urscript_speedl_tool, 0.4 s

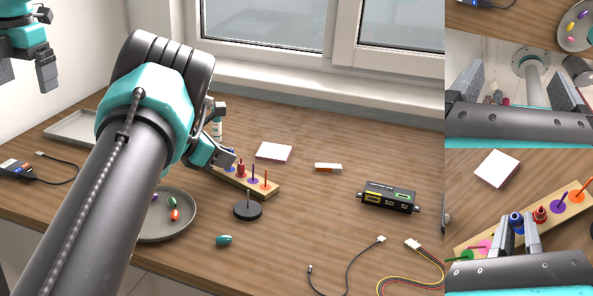R 3 533 883, 74 57 34, 42 0 -91, 17. L -362 307 791, 0 100 0, 92 0 -39, 94. Camera 584, 0 50 87, 100 1 0

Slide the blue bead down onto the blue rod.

speedl(in_tool([-0.010, 0.001, 0.008, -0.01, -0.69, -0.02]), a=5) # right
rq_move(211) # right
speedl(in_tool([0.000, 0.000, 0.000, 0.00, 0.00, 0.00]), a=5) # left
rq_move(0) # left
